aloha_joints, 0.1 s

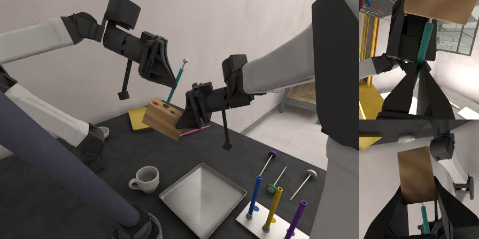R joints 45 9 109 16 28 -38, 254 86 1007, -39 87 -32, -92 -40 4, 44. L joints 29 -40 119 39 61 -15, 253 113 1117, 45 -79 -41, 87 49 0, 8. Camera -97 -207 1275, 66 57 -49, 64 -77 -3
[0.498, -0.704, 2.079, 0.688, 1.068, -0.255, 0.11, 0.778, 0.158, 1.899, 0.281, 0.480, -0.668, 0.58]

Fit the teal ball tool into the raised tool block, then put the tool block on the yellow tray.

[0.496, -0.711, 2.088, 0.688, 1.064, -0.259, 0.07, 0.778, 0.158, 1.899, 0.281, 0.480, -0.668, 0.45]
